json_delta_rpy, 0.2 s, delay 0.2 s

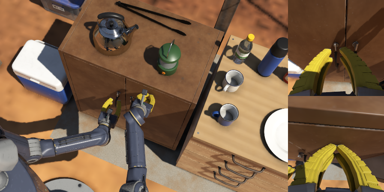R 749 75 794, 71 34 -62, 42 -91 -1, 0. L 627 202 682, 81 52 -28, 54 -84 0, 23. Camera 186 -424 2534, 29 27 -92, 75 -66 4

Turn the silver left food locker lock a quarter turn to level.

{"right": {"position": {"x": -8.7, "y": -4.5, "z": 3.8}}, "left": {"position": {"x": 8.9, "y": 6.8, "z": -2.8}, "grip": 0.20}}
